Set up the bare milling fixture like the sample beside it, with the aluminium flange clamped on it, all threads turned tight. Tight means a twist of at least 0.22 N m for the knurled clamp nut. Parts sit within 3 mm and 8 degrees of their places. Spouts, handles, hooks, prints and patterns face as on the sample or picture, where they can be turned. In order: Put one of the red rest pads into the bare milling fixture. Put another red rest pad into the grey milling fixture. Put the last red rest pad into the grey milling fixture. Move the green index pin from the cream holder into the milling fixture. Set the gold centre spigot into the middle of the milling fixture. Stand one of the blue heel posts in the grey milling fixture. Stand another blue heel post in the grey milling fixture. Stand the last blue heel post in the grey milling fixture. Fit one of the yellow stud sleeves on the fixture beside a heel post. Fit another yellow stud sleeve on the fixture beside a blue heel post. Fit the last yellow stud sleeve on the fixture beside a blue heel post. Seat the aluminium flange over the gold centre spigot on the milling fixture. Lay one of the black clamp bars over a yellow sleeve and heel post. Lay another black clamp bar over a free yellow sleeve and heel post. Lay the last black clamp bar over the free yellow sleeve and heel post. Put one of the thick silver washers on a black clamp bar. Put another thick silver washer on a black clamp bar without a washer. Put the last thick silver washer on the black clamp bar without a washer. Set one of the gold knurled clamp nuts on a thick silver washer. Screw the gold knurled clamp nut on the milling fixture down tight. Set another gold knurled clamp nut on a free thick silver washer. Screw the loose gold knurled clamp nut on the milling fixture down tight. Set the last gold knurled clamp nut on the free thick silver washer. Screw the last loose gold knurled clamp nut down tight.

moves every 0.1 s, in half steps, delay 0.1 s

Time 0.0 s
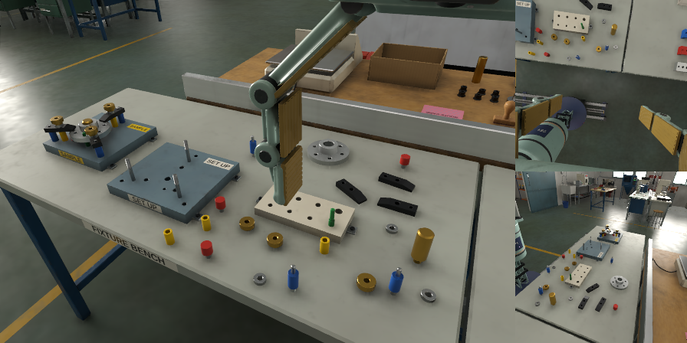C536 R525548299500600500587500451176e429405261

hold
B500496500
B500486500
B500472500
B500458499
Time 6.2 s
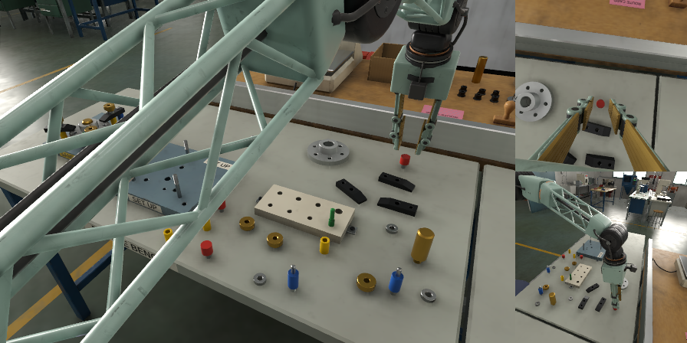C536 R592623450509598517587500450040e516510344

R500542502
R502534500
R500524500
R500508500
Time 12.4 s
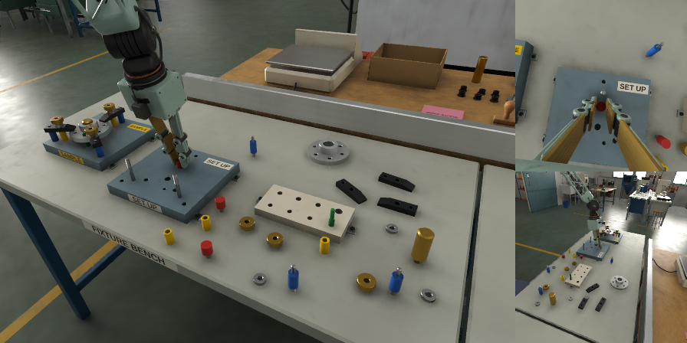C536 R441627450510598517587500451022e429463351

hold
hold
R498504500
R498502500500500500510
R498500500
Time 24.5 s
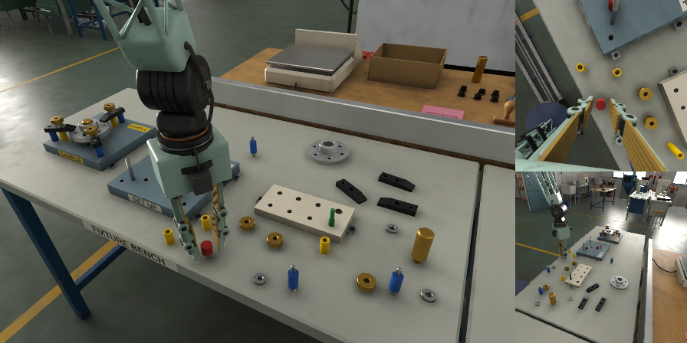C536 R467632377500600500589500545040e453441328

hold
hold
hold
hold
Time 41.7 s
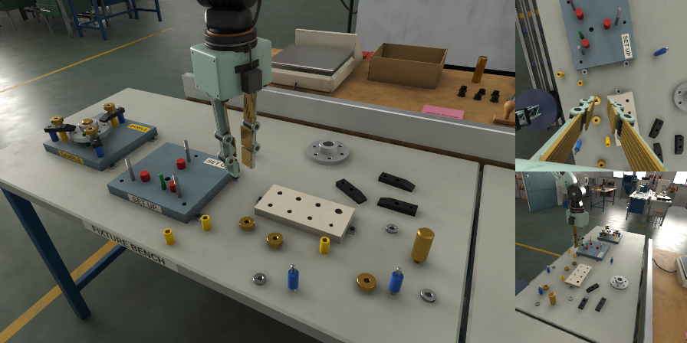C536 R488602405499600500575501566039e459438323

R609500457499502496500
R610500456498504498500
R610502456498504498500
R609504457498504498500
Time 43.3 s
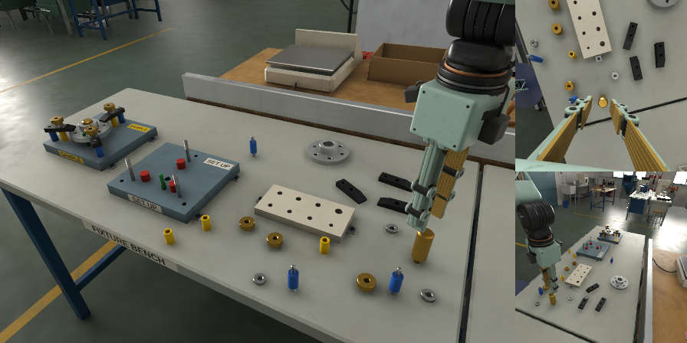C536 R572610370498600500580501560046e508450305

R502516500
R498510502
hold
hold
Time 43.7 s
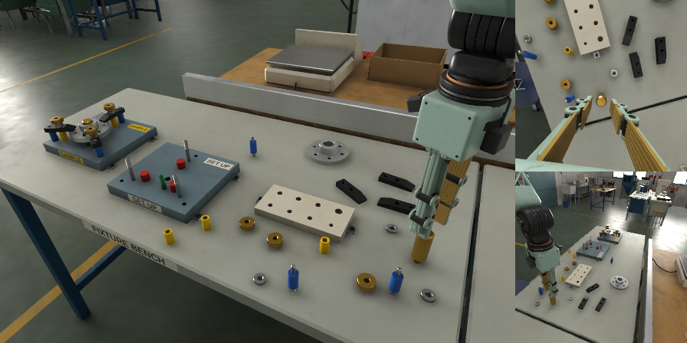C536 R573613370500600500580500560046e510452306

R500500500
hold
hold
R500508502
R500516502
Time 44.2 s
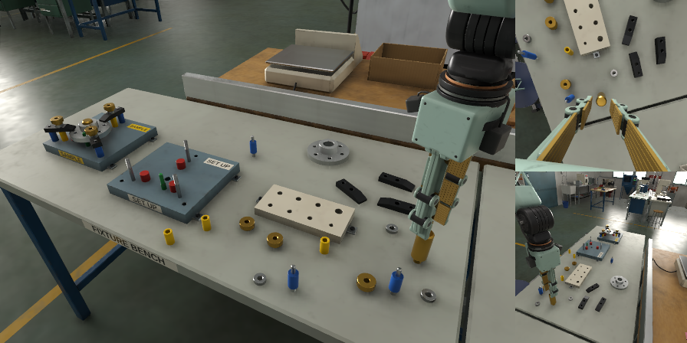C536 R573613370500600500580500559046e510451306

R500532502
R500542500
R500546500
R500542500
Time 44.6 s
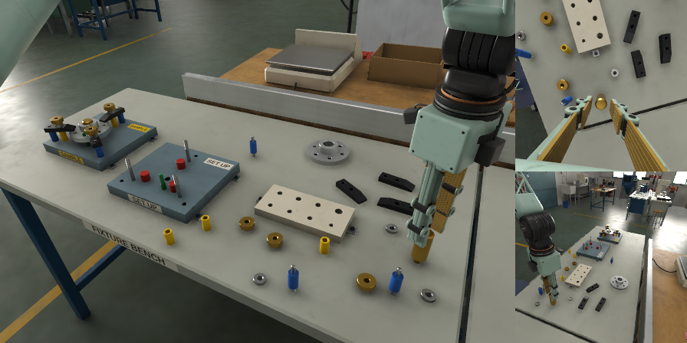C536 R573620370500600500580500559046e511454308

R500528500
R500516500
hold
R500502500
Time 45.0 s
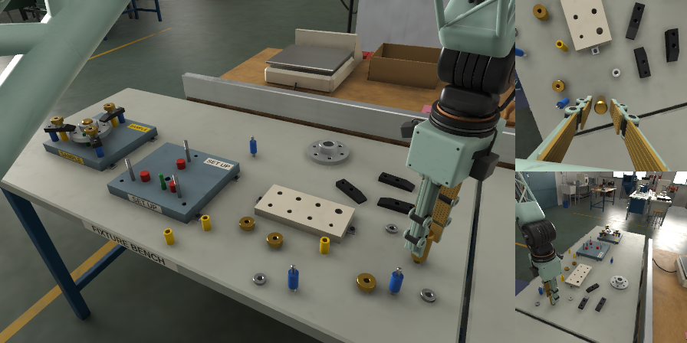C536 R573625370500600500580500559046e513458310

R500500500500500500472
hold
hold
hold
hold
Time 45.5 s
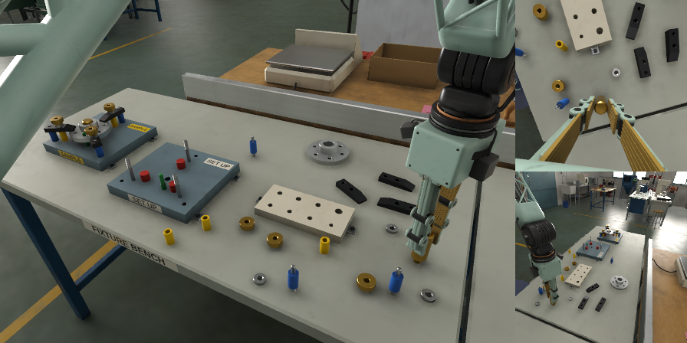C536 R573625370500600500580500559029e513458310

hold
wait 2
R496488501
R487474504
R461460518
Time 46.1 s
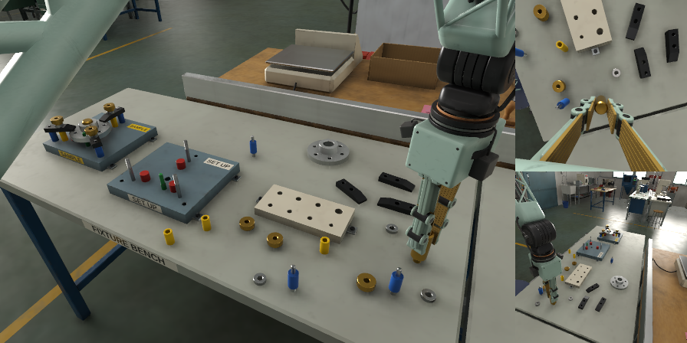C536 R572625370500600500580500559029e513458310

R433456533
R411462543
R400468546
R398474550
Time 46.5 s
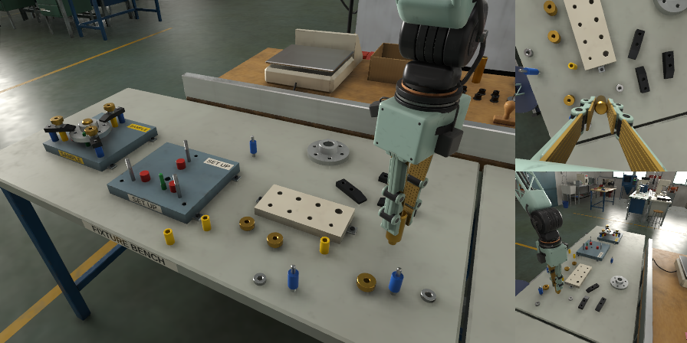C536 R558617377501600500580499559029e504451311

R396478549
R396480549
R396480549
R396484547500502502500
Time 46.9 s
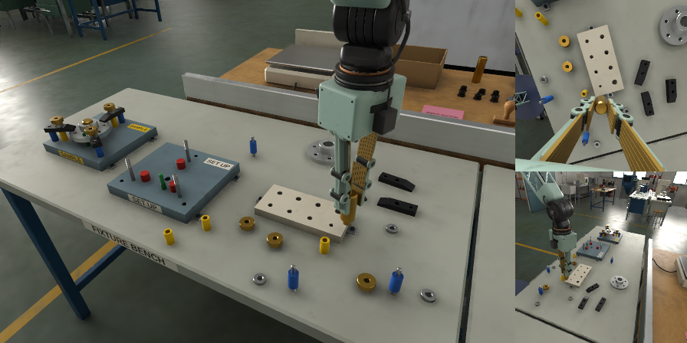C536 R537613387501600500580499559029e490447316

R396486549
R396486549
R395484551
R396486549501500504500
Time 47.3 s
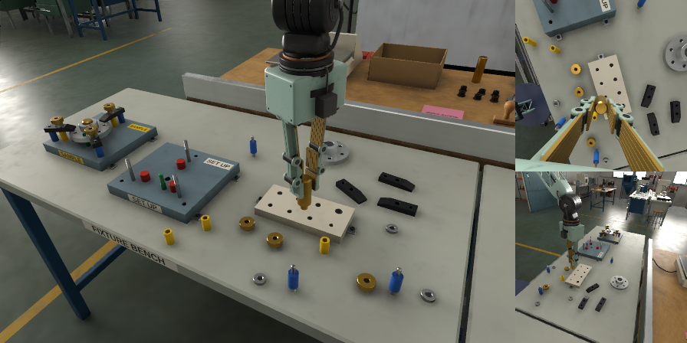C536 R515610397502600499581499559029e477444321

R396488549
R396490549
R395490551
R396490549
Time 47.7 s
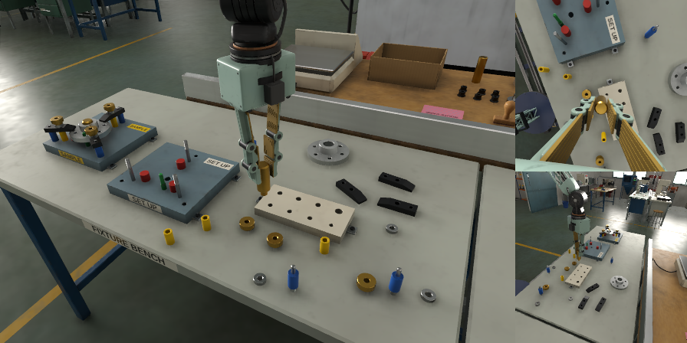C536 R494608408501600499581500558029e465444326

R396492549502502502500
R394494549
R396494549
R396494549
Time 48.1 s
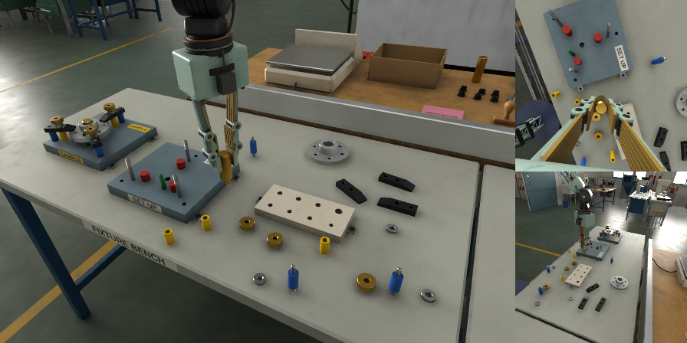C536 R473607418501600499582500558029e452445332

R395496551
R396500549
R396504549
R400506546502502502500
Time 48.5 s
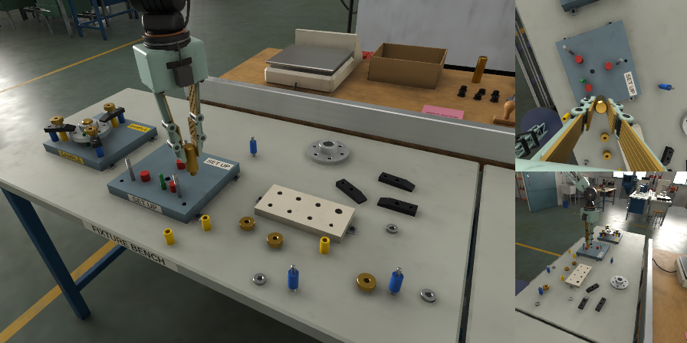C536 R451607429501600499582500558028e440448337

R409512543
R435524533
R461534518
R485532508
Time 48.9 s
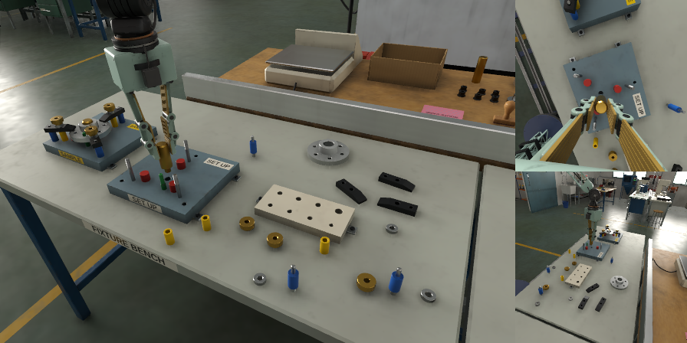C536 R435611437501600499582500557028e430454343

R498526502
R502514498
hold
R500498500
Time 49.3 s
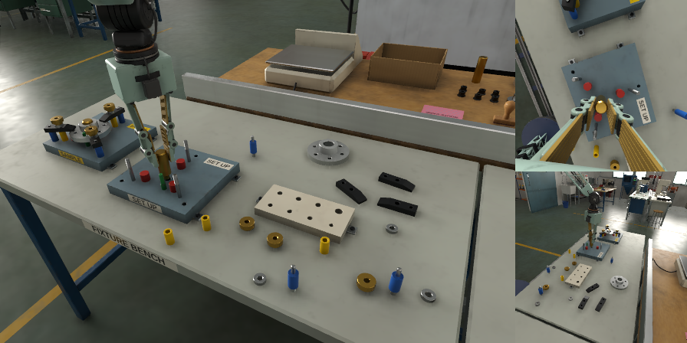C536 R434616437500600500582500557028e430457346

hold
hold
hold
R502502502
R503508505
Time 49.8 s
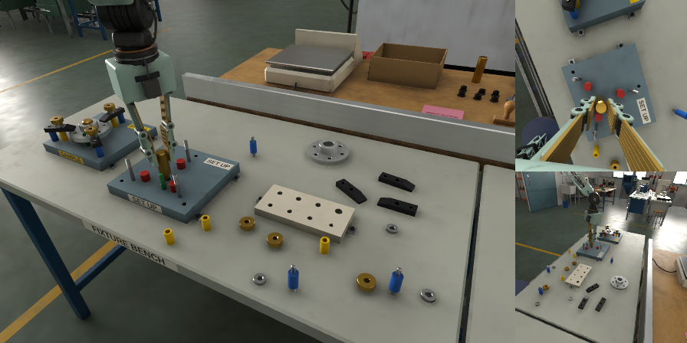C536 R433616437500600500582500557028e429457346

R504514503
R502516500
R500520500
R500524500
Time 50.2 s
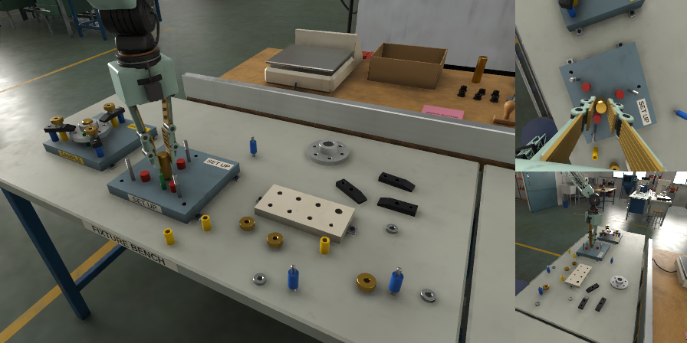C536 R434618438500600500582500557028e430458347

R500524500
R500520498
hold
hold
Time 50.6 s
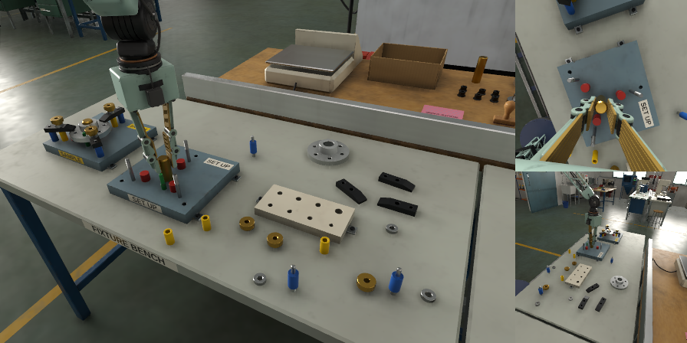C536 R434621438500600500582501557029e430460348

R500518500
R500522500
hold
hold
R500526500
R500530500
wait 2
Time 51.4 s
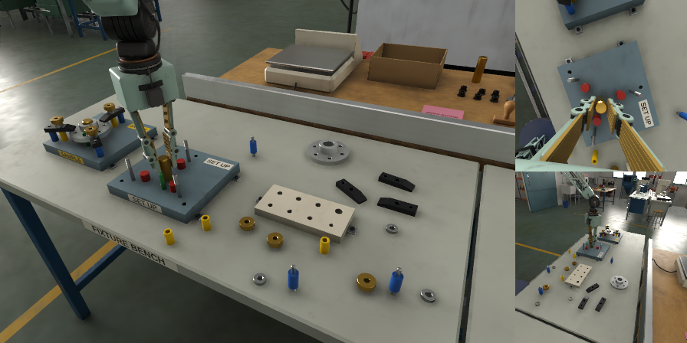C536 R434621438500600500582500557029e430460348

R500532500
R500532498
R502532498
hold
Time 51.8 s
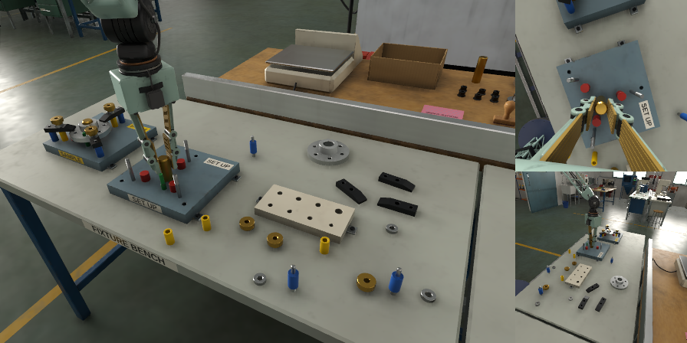C536 R434622438500600500582500557029e430461349

hold
hold
R500512498
R500502498500502498510
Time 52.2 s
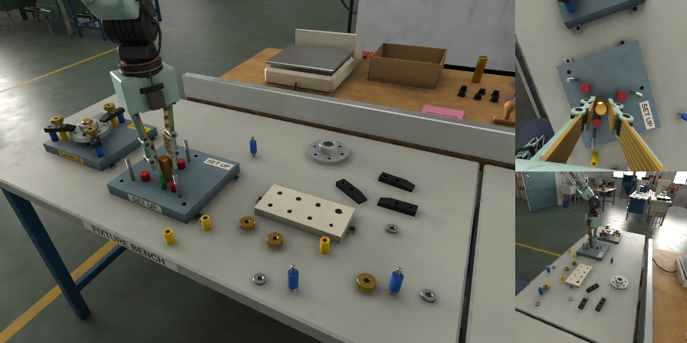C536 R434623438499600500582500557029e430461349

R500500498
hold
hold
R500496500
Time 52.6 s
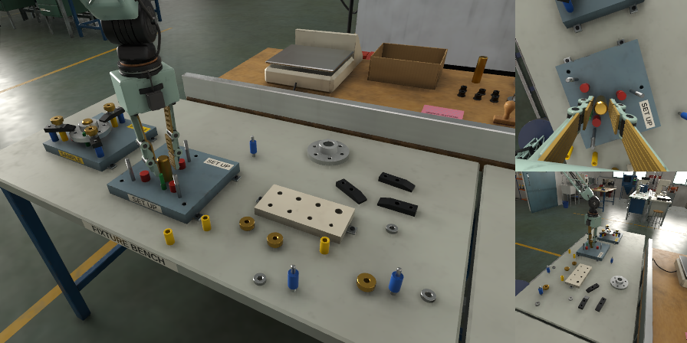C536 R434623438500600500582500557039e430460349

R500482500
R500464500
R504440503
R511428508500504500500
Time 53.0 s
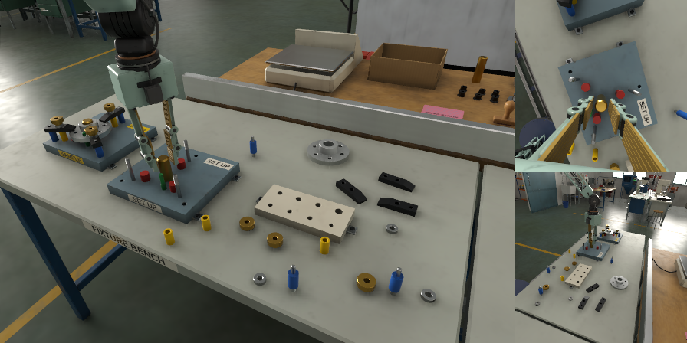C536 R434618437500600501582499557039e430458347

R537430524498512502500
R565444540498520502500
R589468556498526502500
R598482561500528500497
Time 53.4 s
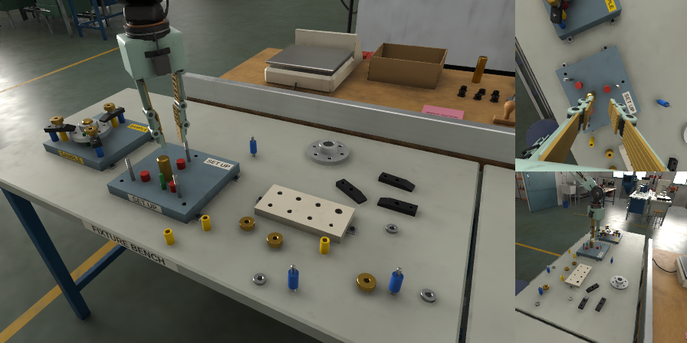C536 R443605443500600500587500548039e433455344

R602494564500528498500
R602506564500528498500
R602514564502528498500
R602520564502528498500
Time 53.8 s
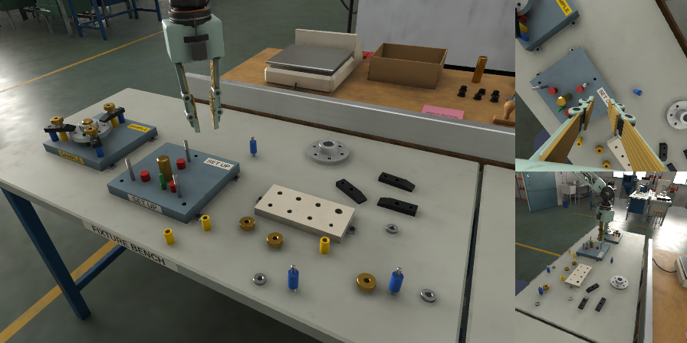C536 R463603456499600499595501530036e445465351

R602528564502528498500
R598536561502526498500
R582546550504522499500
R561548537505518497500
